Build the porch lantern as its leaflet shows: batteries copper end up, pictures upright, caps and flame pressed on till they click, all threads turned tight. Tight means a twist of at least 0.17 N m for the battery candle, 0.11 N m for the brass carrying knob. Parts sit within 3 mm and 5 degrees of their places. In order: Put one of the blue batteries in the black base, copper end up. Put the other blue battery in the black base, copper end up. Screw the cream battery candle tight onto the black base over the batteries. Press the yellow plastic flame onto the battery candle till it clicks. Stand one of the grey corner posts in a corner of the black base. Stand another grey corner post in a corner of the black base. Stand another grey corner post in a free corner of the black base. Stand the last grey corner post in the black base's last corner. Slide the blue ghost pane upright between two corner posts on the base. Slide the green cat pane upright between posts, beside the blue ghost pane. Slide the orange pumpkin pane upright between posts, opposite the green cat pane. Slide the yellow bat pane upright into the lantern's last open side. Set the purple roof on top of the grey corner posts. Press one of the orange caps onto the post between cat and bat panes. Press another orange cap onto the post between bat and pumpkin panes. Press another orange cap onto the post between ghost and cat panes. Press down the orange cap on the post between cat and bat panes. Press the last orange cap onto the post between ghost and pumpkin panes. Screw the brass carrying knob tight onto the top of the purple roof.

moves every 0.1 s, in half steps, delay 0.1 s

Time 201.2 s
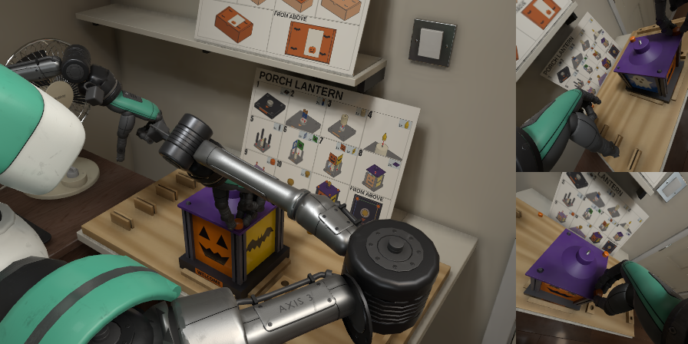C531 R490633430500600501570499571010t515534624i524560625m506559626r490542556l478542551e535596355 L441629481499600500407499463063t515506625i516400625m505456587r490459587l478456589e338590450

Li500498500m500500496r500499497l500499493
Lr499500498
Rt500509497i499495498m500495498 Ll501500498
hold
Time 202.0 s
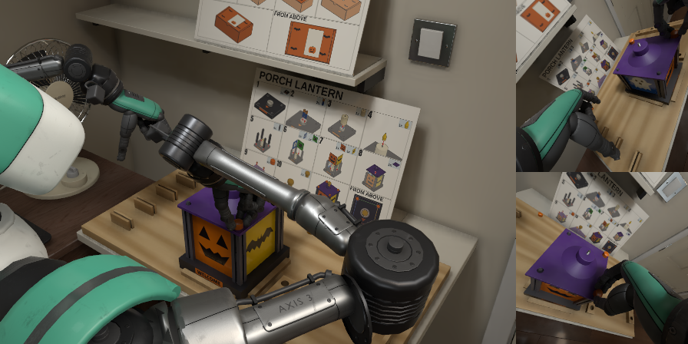C531 R490633430500600501570499571012t515533625i524560626m506560626r490543556l478542551e535596355 L442628481500600500406500465067t515509624i515398625m506456574r490460566l479461560e339590450

Rt500499500i500502500m500502500 L567492494495532494500t500490500i500512500
Rt500498500i500503500m500502500 L575490494494536492500t500490500i500512500
R501496498t500495500i500506500m500506500r500499501l500499501 L576492492494536492500t500490500i500511500
R501478498t500490499i500510500m500510499r500499502 L576492492497536491500t500490500i500511500
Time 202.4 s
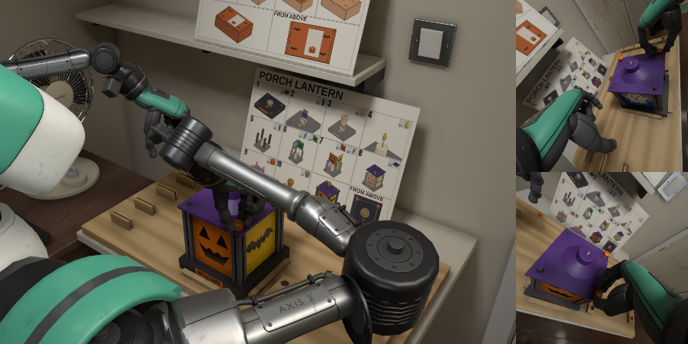C531 R490634430500600501570499571017t515531625i524563626m506562626r490543556l478542551e535597355 L458627480504600495401504490042t515493625i515416625m506456574r490460566l479461560e350588456

R504462493500498500500t500489499i500510500m500511499r500498506l501498505 L574492492497536491500t500491500i500512500e577502522
R524452476500492500500r500499504l501499504 L574492492494534492500t500491500i500507500e581500517
R548452454499486502500t500496500r500499507l501498504 L574494492494534492500t500491500i500505500
R563454440499484502500r500499505l501499503 L576498492497536491500t500501500
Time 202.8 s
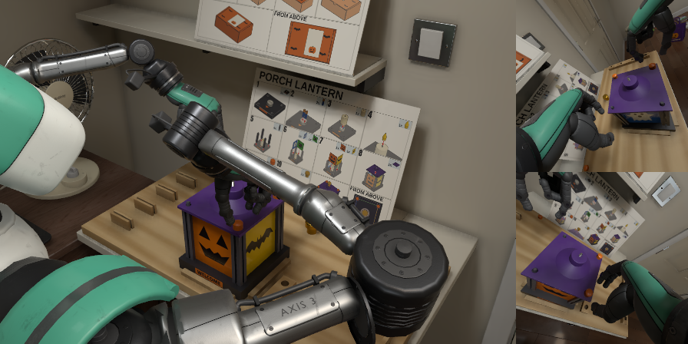C531 R492627428501600500569499573038t515521624i524573626m506573625r490541561l479540555e537594351 L472626478507599491401509513026t515483625i515428626m506456574r490460566l479461560e367589461

R567462435500482500500r500499503 L576506492496536492500t500497499i500509499m500500499r500500499l500499499
R566464437500480500500r500500502l500500502 L575514494494536492500t500496500i500502500m500500501r501500500l500499500
R565464439500480500500m501500500 L573528494494534492500t500494499i500503499m500501500
R565462439500482500500l500500501 L569554494496532492500t500499500i500497500m500500501r500500501l500500501
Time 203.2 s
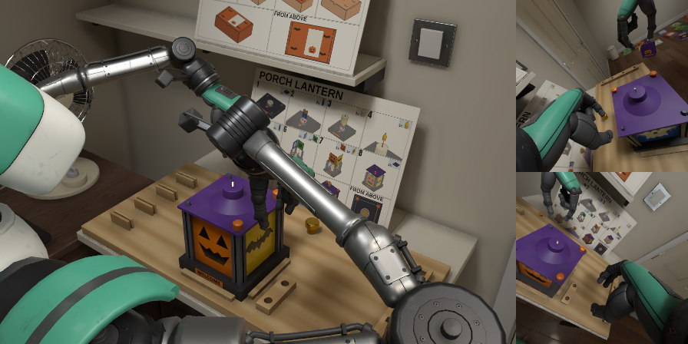C531 R506619415500600501558499581040t515519624i524574626m506574625r490540565l479539558e541594329 L488626477510598484409515538018t515479624i515433625m506456574r490460565l479461559e388593461

R566462437500482500500 L560574496498528493500t500499500
R566464437500482500500 L537592497499518496500e569540474
R563468440500482500500l500501501 L517602499e535542484
R544484455498486499500 L504608501501500498500e516548490
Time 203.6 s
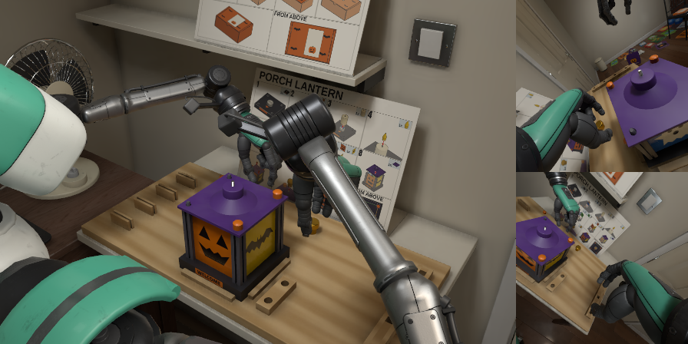C531 R522610400500600501545499589040t515519624i524574626m507574625r490541566l479539559e539595306 L501644475510597479420520556017t515476624i516431625m506456575r490460566l478461560e409601456

R525502474498492499500 L499604502501500498500e512548487
R511508491 L497588501e514540490
R505506497 L499564502
L500532500
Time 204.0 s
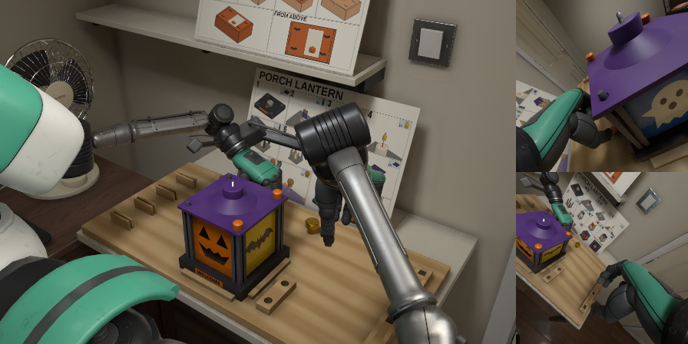C531 R527610395501600500540500591040t515519624i524574626m507574625r490540566l479539560e536595297 L501664475511597479420521556017t515476624i516431625m506456575r490460566l478461560e412611453

L500508500
hold
hold
L500500500501500503500
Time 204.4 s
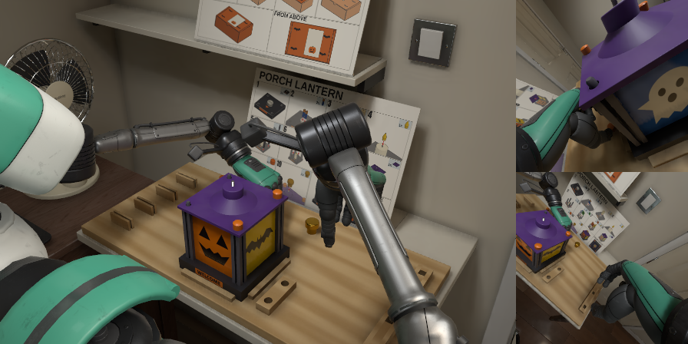C531 R527610395501600500541500591040t515519624i524574626m507574625r490540566l479539560e536595296 L501667475511597480420521556017t515476624i516431625m506456575r490460566l478461560e413613452

L500502500505500504500
R500498500 L501502498508500502500
L501502498508500502500
L501502498508502502500
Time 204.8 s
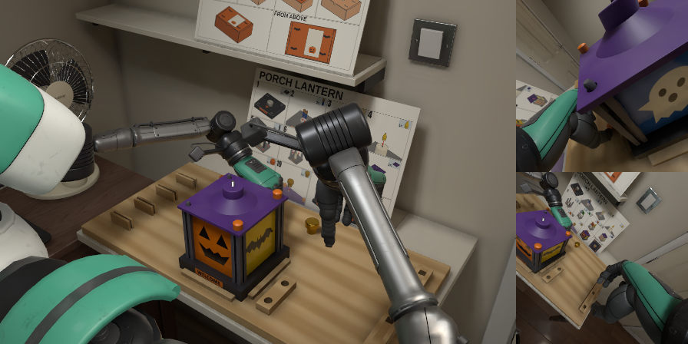C531 R527610395501600500541500591040t515519624i524574626m507574625r490540566l479539560e536595297 L501668475509598483419517557017t515476624i516431625m506456575r490460566l478461560e413612452

L501502498507502504500
L501502498507500504500
L501502498506500502500
L500504500508500502500
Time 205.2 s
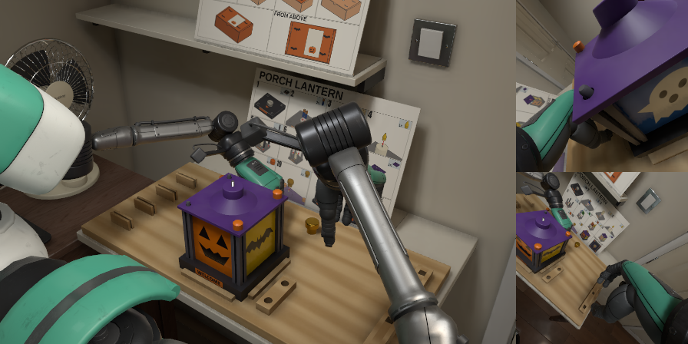C531 R527610395501600500541500591040t515519624i524574626m507574625r490540566l479539560e536595297 L501668475506599488419512558017t515476624i516431625m506456575r490460566l478461560e412611453

L500508500507500504500
L500516500
L500522500
L500516500
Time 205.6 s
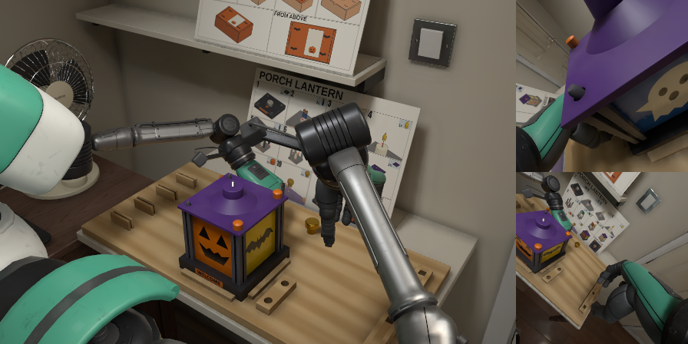C531 R527610395501600500541500591040t515519624i524574626m507574625r490540566l479539560e536595297 L501671475504600492419508558017t515476624i516431625m506456575r490460566l478461560e412611453

hold
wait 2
L498502499t500494500i500504500
L500504500t500488500i500510500
L500504500i500511500
